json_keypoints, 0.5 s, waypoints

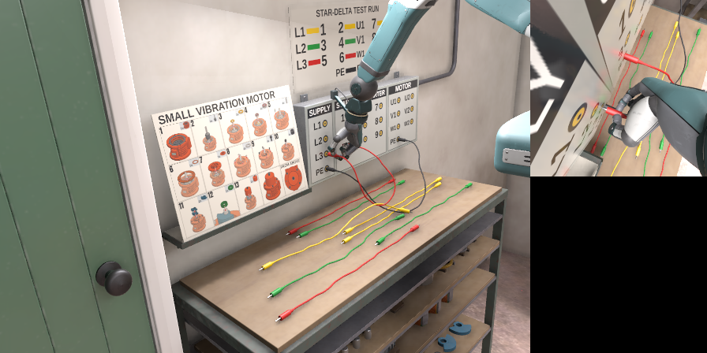R 650 50 1069, 41 58 -70, -4 -76 -65, 0, tips 17 35 106, 19 56 108, 7 45 62. Camera -183 1025 1472, 72 -61 -33, -66 -74 -9
{"arm": {"points": [601.0, -20.3, 1153.0, 650.6, 57.4, 1075.5, 649.7, 42.1, 1062.2], "thumb": [17.0, 35.1, 106.2], "index": [19.4, 55.5, 108.2], "middle": [6.6, 45.3, 62.3]}}

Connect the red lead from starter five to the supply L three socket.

{"arm": {"points": [611.9, -19.0, 1155.4, 660.6, 59.2, 1077.9, 659.7, 43.7, 1064.4], "thumb": [22.0, 61.1, 88.2], "index": [24.6, 31.3, 89.1], "middle": [6.6, 44.5, 62.9]}}
